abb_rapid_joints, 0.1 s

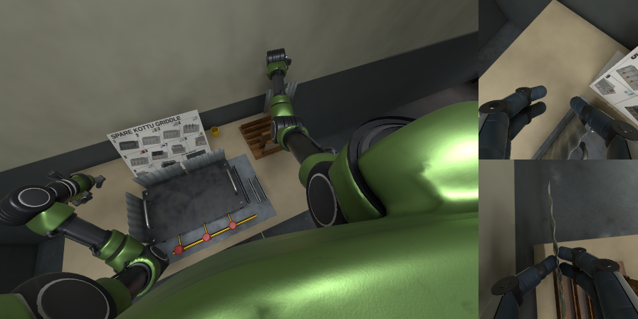R joints 21 49 57 -11 -65 150, 735 -564 245, -11 -50 -86, -99 4 11, 0, tips 0 -8 144, 12 7 146, -12 6 146. L joints 33 7 131 37 -108 104, 482 414 258, 32 30 -90, 57 -82 -7, 30, tips 0 24 145, 12 -23 147, -12 -22 147. Torso joints 657. Base. Camera 95 -25 845, 44 -19 -88, -39 -92 0
T_ROB_R: MoveAbsJ [20.8,49.4,57.4,-11.5,-64.9,149.6], vmax, fine, tool0;
T_ROB_R: g_MoveTo 0.0;
T_ROB_R: Set_thumb [0.0,-8.0,144.1];
T_ROB_R: Set_index [11.5,6.7,145.9];
T_ROB_R: Set_middle [-11.5,6.5,146.0];
T_ROB_L: MoveAbsJ [32.5,7.4,131.4,37.5,-108.4,103.8], vmax, fine, tool0;
T_ROB_L: g_MoveTo 29.6;
T_ROB_L: Set_thumb [0.0,23.9,145.4];
T_ROB_L: Set_index [11.5,-23.1,146.8];
T_ROB_L: Set_middle [-11.5,-22.5,146.7];
Set_torso [657.1];
Set_base [0.0,0.0,0.0];

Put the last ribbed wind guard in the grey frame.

T_ROB_R: MoveAbsJ [20.8,49.5,57.4,-11.4,-64.9,149.6], vmax, fine, tool0;
T_ROB_R: g_MoveTo 0.3;
T_ROB_R: Set_thumb [0.0,17.4,128.7];
T_ROB_R: Set_index [11.5,-13.1,134.9];
T_ROB_R: Set_middle [-11.5,-16.3,133.9];
T_ROB_L: MoveAbsJ [32.4,7.3,131.5,37.4,-108.4,103.8], vmax, fine, tool0;
T_ROB_L: Set_thumb [0.0,23.4,145.9];
T_ROB_L: Set_index [11.5,-23.2,146.8];
T_ROB_L: Set_middle [-11.5,-22.5,146.3];
Set_base [-0.1,-57.6,-0.1];
